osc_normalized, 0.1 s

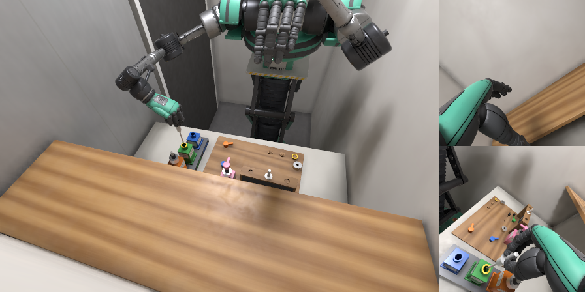R 482 -319 275, -4 2 -100, 1 100 2, 2, tips 15 37 124, 24 55 126, 6 53 124, -10 42 60, -21 40 55. L 582 2 624, 50 0 -87, -87 0 -50, 96, tips 15 12 123, 21 -106 124, 4 -106 125, -13 -107 122, -28 -104 102. Base. Camera 980 46 855, -57 -23 -78, -28 96 -8

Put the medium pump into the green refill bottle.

[-0.001, -0.001, -0.027, -0.001, -0.003, 0.000, 1.00, 0.000, 0.000, 0.000, 0.000, 0.000, 0.000, 0.000, 0.000, 0.000, 0.000, 0.000, 0.000, 0.000, 0.000, 0.000, 0.000, 0.000, 0.000, 0.000, 0.000, 0.000, -1.00, 0.000, 0.000, 0.000, 0.000, 0.000, 0.000, 0.000, 0.000, 0.000, 0.000, 0.000, 0.000, 0.000, 0.000, 0.000, 0.000, 0.000, 0.000]
